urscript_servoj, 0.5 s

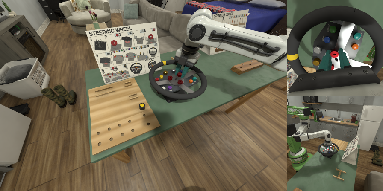R joints 67 86 -85 110 88 -96 -71, 819 -177 112, 1 0 -100, -91 -41 -1, 27. Torso joints 382. Base. Camera 513 166 441, 58 -24 -78, -39 -92 0
servoj([1.1706, 1.4929, -1.4823, 1.9280, 1.5276, -1.6736, -1.2396])
rq_move(182)
set_torso([0.382])
set_base([0.000, 0.000, 0.0000])

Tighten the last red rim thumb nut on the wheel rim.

servoj([1.1441, 1.5079, -1.4867, 1.8744, 1.5370, -1.6685, -1.2632])
rq_move(185)
set_torso([0.380])
set_base([0.000, 0.000, -0.0019])
